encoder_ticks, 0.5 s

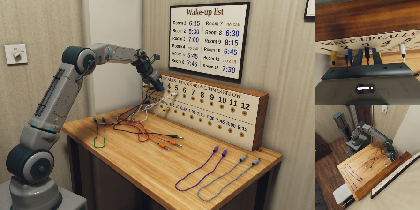R joints 6 31 4 69 -19 43 26, 771 -82 167, 60 -22 -77, -34 -94 0, 29. Torso joints 305. Camera -378 -720 497, 83 47 -31, 50 -87 2
2113,2398,2093,2836,1835,2538,2347,29,305

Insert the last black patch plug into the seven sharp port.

2094,2301,2082,2959,1824,2516,2377,29,305
